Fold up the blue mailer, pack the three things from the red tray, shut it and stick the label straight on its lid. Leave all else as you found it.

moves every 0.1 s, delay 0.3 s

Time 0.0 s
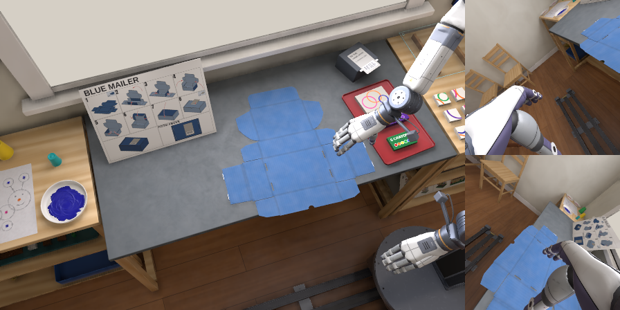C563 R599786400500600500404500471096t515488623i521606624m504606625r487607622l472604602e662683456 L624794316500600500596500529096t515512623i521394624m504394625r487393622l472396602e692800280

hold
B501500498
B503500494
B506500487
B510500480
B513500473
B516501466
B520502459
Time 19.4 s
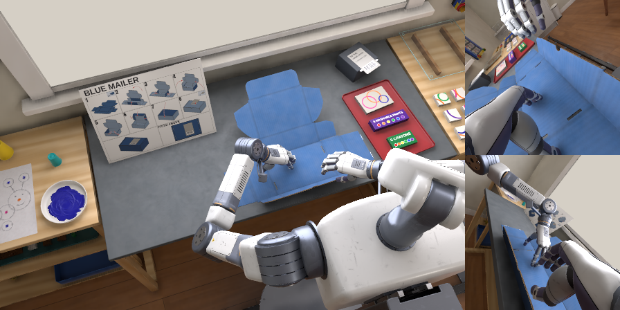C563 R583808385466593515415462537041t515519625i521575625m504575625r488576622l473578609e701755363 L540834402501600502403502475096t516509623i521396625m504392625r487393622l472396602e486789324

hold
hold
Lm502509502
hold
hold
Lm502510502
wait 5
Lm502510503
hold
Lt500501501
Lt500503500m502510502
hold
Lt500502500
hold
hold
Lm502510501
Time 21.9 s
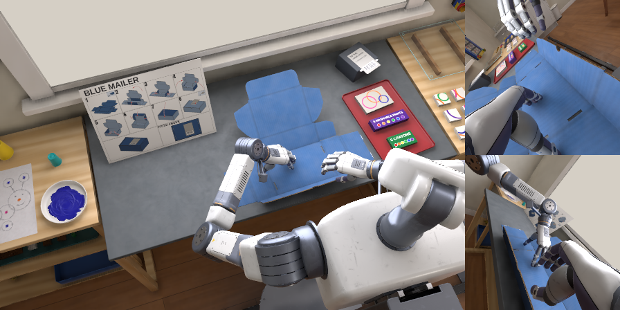C563 R583808385466593515415462537042t515519625i521576625m504575625r488576622l473578609e701755363 L541834402502600502403502475096t515512623i521396625m504394625r487393622l472396602e486789324

Rt502561456i503531480m500549475r496553476l491534482
Ri502513489r498530483l494525484
Rt487517488i500501499r499512491l497512491
Rt494504498i499490506m501498502r500499500l499504496
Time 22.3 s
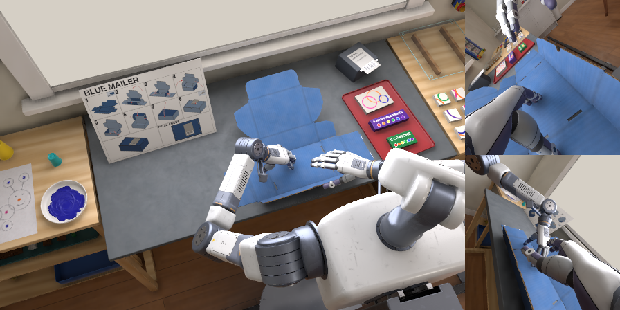C563 R583808385466593515415462537046t574574596i526635606m504636617r485618617l466601603e701755363 L540834402502600502403502475096t515512623i521396625m504394625r487393622l472396602e486789324

Rt501498502i498469513m501478513r501488508l500497502 Lm502509502
Rt502496503i497451507m501454514r502466512l503481509
Rt503496503i498454496m500442503r503452504l505463508
Rt504496502i499473493m500460496r503457497l506459501 Lm502508502
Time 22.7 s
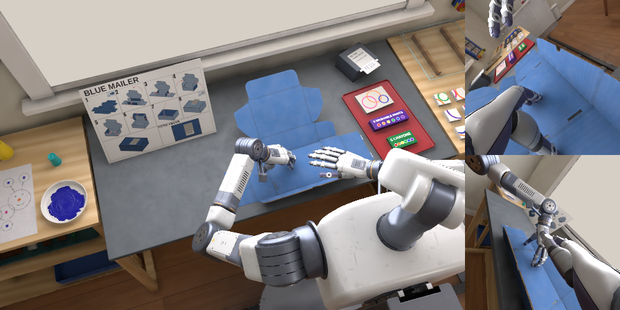C563 R583808385466593515415462537024t559602576i526634606m504649606r483638604l461619590e701755363 L540834402502600502403502475096t515512623i521396625m504394625r487393622l472396602e486789324

Rm500481495r502473491l504470493
Ri500497498m500493496
Ri500498498r500495497l500495496 Lt501500500
R500498504500501500500 L498504498m501508502
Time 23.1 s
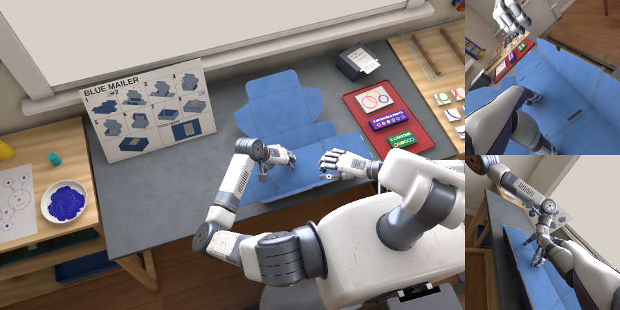C563 R583808385466593515415462537000t562597579i523583607m505589614r487586610l467578597e701755363 L540834402502600502403502475096t515512623i521396625m504394625r487393622l472396602e486789324

R500491515500504499500m500499500l500499499 L498491498
R499483527499507498500 L496478497498499503500
R499476538498510497500 L491471496499492502500m500501500
R499473545498511497500 L484475492500486500500m499494498
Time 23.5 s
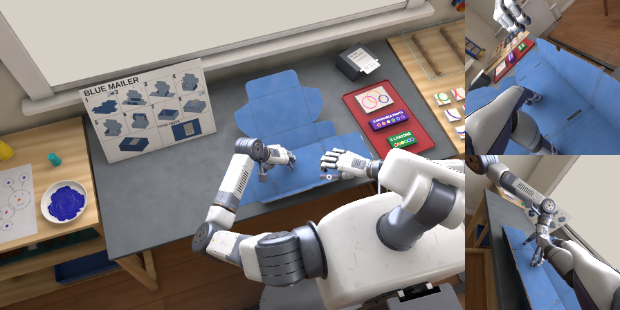C563 R583807386466593515416463538000t564596579i523581605m505584611r487578606l468569591e701755363 L540833402501600501403501475096t515512623i521396625m504395626r487393622l472396602e486789324

R496474550499511497500 L480486489500482500500t499500500m499493498
R491480552499510497500 L479495489500481500500
R485489553499507498500e475498529 L479500489500481500500
R481496554500505499500e472499529 L479501490500481500500m500499500
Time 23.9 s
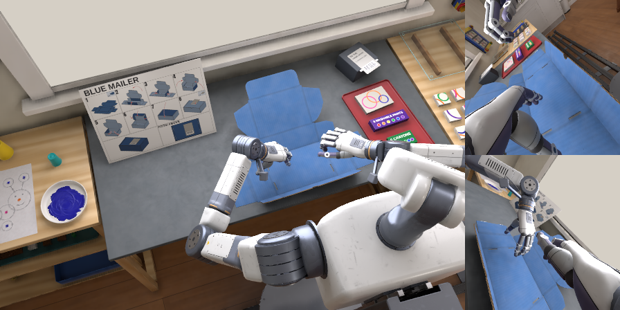C563 R583798402472594517420467550000t564596579i523581605m505584611r487578606l468569591e699752369 L536823400500600501407500463096t516512623i521396625m505397626r487393622l472396602e481787321

R478500553500504500500 L479501490500480500500
R477502552500503500500 L479501489500480499500
R477502552500503500500 L479500488500481499500
R477502552501503500500 L479500489500481500500
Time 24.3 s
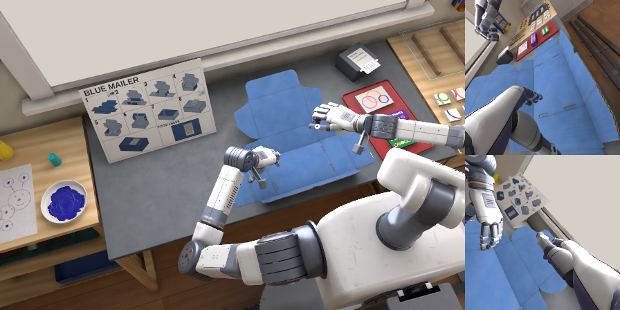C563 R577793424476595519425469558000t564596579i523581605m505584611r487578606l468569591e690751380 L527823395500600500421500439096t515512623i521396625m504394625r487393622l472396602e477787309

R477502552501503500500 L479501489500481500500
R477503552501503500500e462496521 L480502489501481500500
R477503553501503500500e459493521 L481505490500481500500
R477503552501503500500 L484509491500481500500
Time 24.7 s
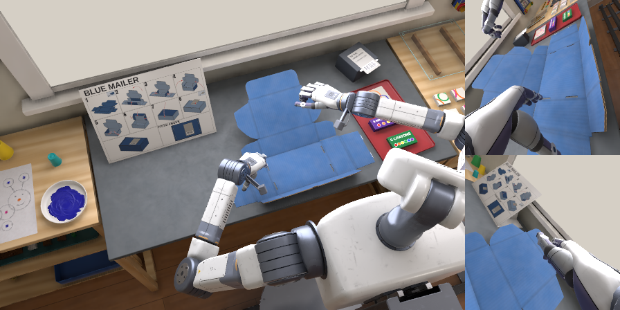C563 R568794445477595519427470561000t564596579i523581605m505584611r487578606l468569591e676751390 L519823391500600500440500420096t515512623i521396625m504394625r487393622l472396602e475787298

R476504552500503500500 L489519494500481500500
R476507551 L494527496500483500500
R477511547 L498527499500489501500
R481517540501501500500 L499520500500495501500
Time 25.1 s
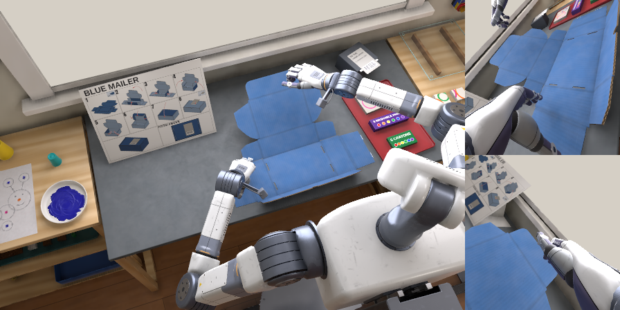C563 R558795466478595520429470564000t564596579i523581605m505584611r487578606l468569591e660749399 L511826387501600501464501407096t515512623i521396625m504394625r487393622l472396602e476788288

R487520527 L500511500
R494521516
R497523509 Lm499499501
R499523506 Lt501500500
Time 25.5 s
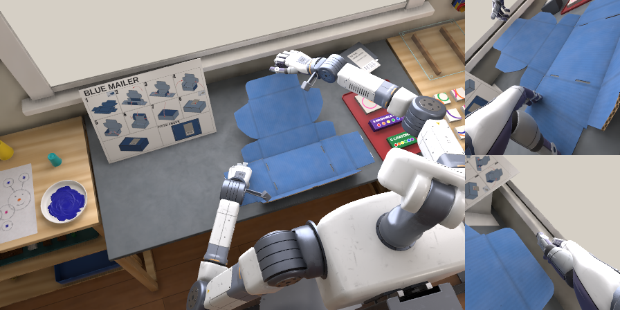C563 R550800484478595520430470565000t564596579i523581605m505584611r487578606l468569591e638747403 L510834387500600502477502403096t515512623i521396625m505394625r487393622l472396602e483791283

R500520499
R502516493
R504512489
R505506489e519500501 Lm499498501
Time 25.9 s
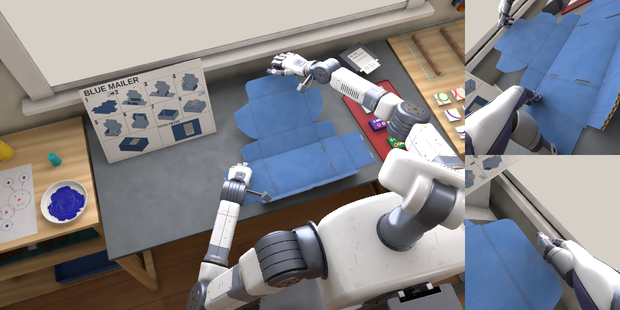C563 R549808487478595520431470565000t564596579i523581605m505584611r487578606l468569591e628751401 L510834387500600503477503403096t514513623i521396625m504395625r487393622l472396602e483791283

R504497489e520495503
R503488490
R504478486501500501500
R506471481502500502500i500499500 Lt502499501
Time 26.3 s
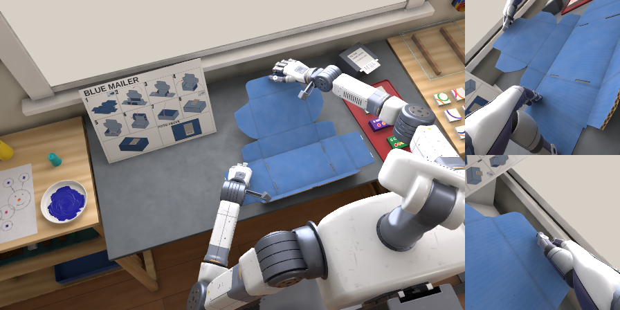C563 R550812482478595521431470565000t564596579i523581605m505584611r487578606l468569591e633753401 L510834386500600503477503403096t515513623i521396625m504394625r487393622l472396602e483791283

R508464475501500501500
R510462471498500499500
R511461467496499496500
R511465467494499495500 Lm498497500
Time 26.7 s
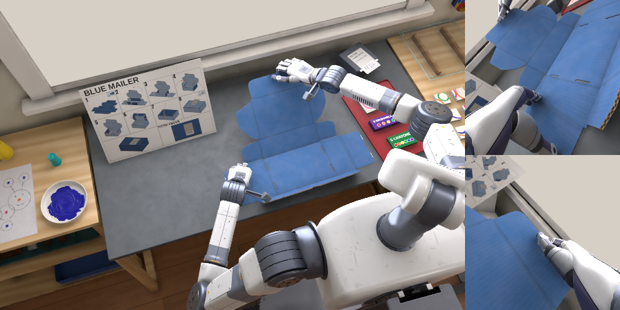C563 R552802476476594523431467565000t564596579i523581605m505584611r487578606l468569591e644751401 L510834386500600503477503403096t515513623i521396625m504394625r487393622l472396602e483791282

R506480479496500496500
R502493493
hold
R499501502
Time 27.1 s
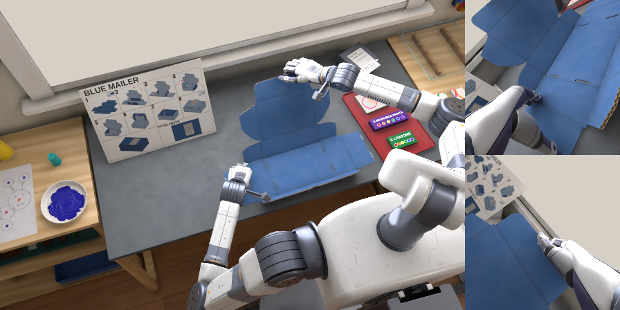C563 R557787462481596518430473566000t564596579i523580605m505584611r487578606l468569591e656746401 L510834386500600503477503403096t515512623i521396625m504394625r487393622l472396602e483791283

Lm499497501
hold
R499501501 Lt502500500
R498502501 Lt503500500
Lt504500500
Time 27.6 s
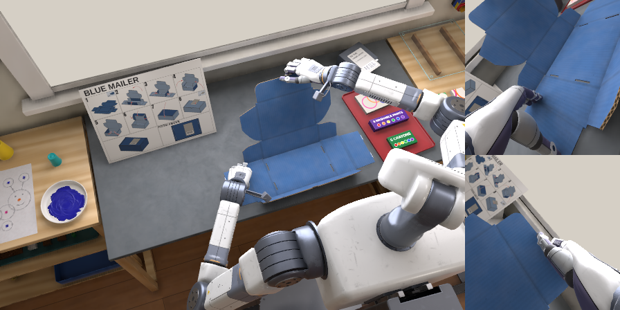C563 R557786462482597518430475566000t564596579i523580605m505584611r487578606l468569591e658745401 L510834386500600503477503403096t515512623i521396625m504394625r487393622l472396602e483791283

hold
Lt504500500
hold
hold
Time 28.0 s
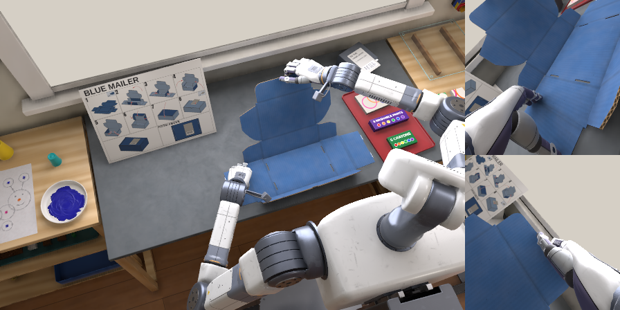C563 R557786462482597518430475566000t564596579i523580605m505584611r487578606l468569591e657745401 L510834386500600503477503403096t516512623i521396625m504394626r487393622l472396602e483791282

hold
R505489485497500497500e509489501 Lm500498500
R511477468495500495500e518482500 Lt501499501
R515471458494500494500e521480499 Lt500498501
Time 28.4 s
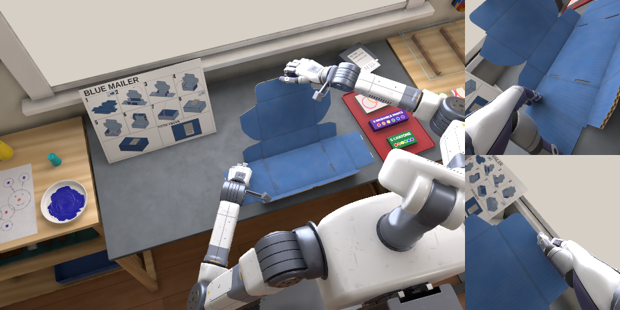C563 R557786462482597518430475566000t564596579i523580605m505584611r487578606l468569591e657745401 L510834386500600503477503403096t518513623i521396625m504393626r487393622l472396602e483791282

R515475455494500494500e518483498 Lt499498501m499497500
R515479454493499493500 Lt498498500
R515483454493499493500 Lt498498500
R516487452493500493500 Lt498498500
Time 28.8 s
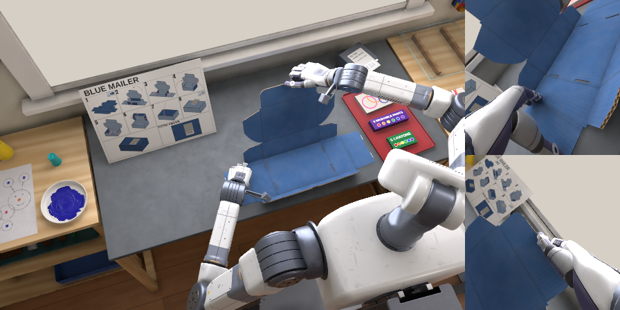C563 R562778448488599512428483568000t564596579i523580605m505584611r487578606l468569591e663740401 L510834386500600503477503403096t518513623i521396625m504393625r487393622l472396602e483791282

R517491451493500493500 Lt498498500
R516495452493500493500i500501500 Lt497498500
R516499453493500493500e507490498 Lt497497500m500499500
R515503453493500493500 Lt497496500
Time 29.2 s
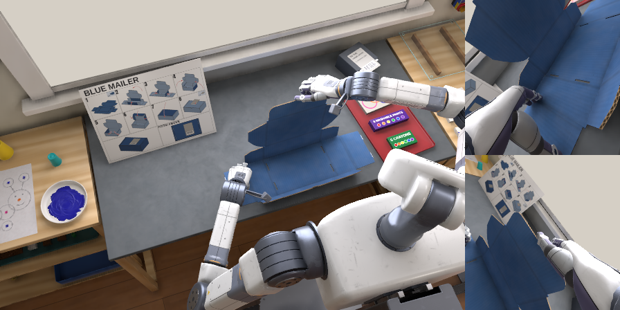C563 R569771429497600503427495568000t564596579i523580605m505584611r487578606l468569591e669734399 L510834386500600503478503403096t517513623i521396625m504393625r487393622l472396602e483792282

R515507453493500492500i500499500
R515511455493499492500 Lt498495501
R514515456493499493500 Lt498495501m500500501
R514518458492500493500i500498500 Lt499494501
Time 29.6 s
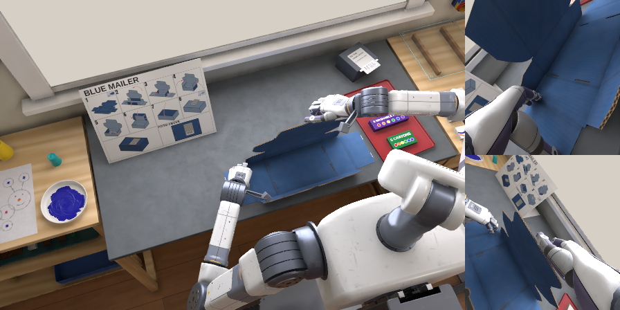C563 R576771408506600495428508569000t564596579i523582605m505584611r487578606l468569591e673731398 L510834386500600503478502403096t516512622i521396625m504392625r487393622l472396602e483792283

R513522458492500493500 Lm500501501
R512526461493500492500 Lt499495501
R511527464493500493500e494511500 Lt499497500m500501501
R508525472494500494500i501499500 Lt499498500
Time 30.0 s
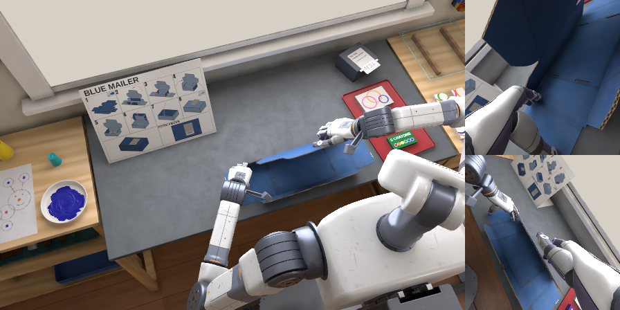C563 R582777390516598485429522567000t564596579i523581605m505584611r487578606l468569591e674733398 L510834386500600502478502403096t515510622i521396625m504392625r487393622l472396602e483792283

R505521480495500495500 Lm500501501
R503515489
hold
R498494507501500501500i500501500 Lm500502501
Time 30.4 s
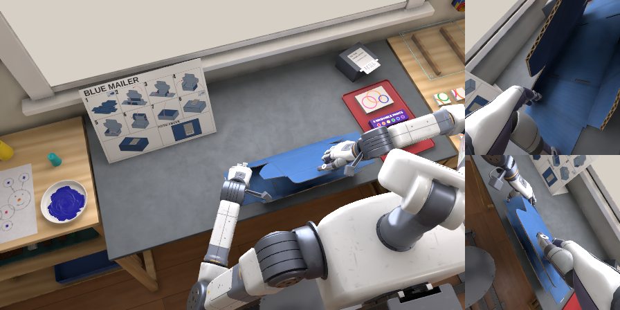C563 R587787376524594477431533565000t564596579i523580605m505584611r487578606l468569591e672738398 L510834386500600502478502403096t515510622i521396625m504393625r487393622l472396602e483792283

R495483517503500503500
R491474530505500506500i499501500
R487471539506500507500 Lt500498501m500502502
R485472545507500508500
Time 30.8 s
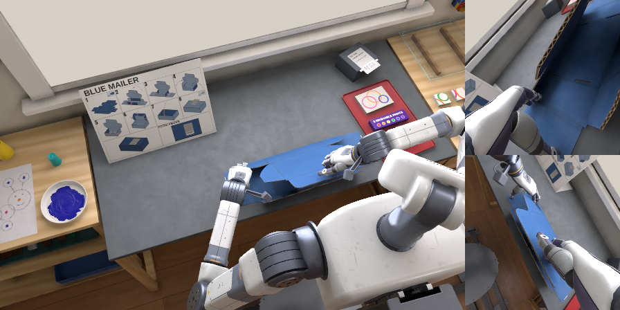C563 R587788375525594476432534564000t564596579i524580605m505584611r487578606l468569591e671740397 L510834386500600502478502403096t515510622i521396625m504393625r487393622l472396602e483792283

R484475549508500508500
R484481552508500508500e503490500
R484485554507500508500 Lt500498500
R486490556507500508500
